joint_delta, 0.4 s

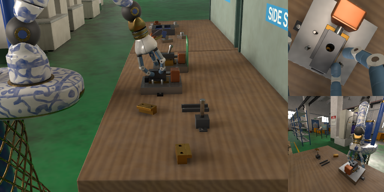R joints -23 25 2 122 -7 14 118, 487 189 79, 31 13 -94, 7 -99 -11, 67, tips 0 -86 146, 19 10 147, -15 9 147. Torso joints 535. Base. Camera 609 -1087 449, -13 93 -35, 99 12 -5

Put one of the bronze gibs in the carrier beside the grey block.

R529444519490502586448499t500500500i500500500m499501500 B500500500
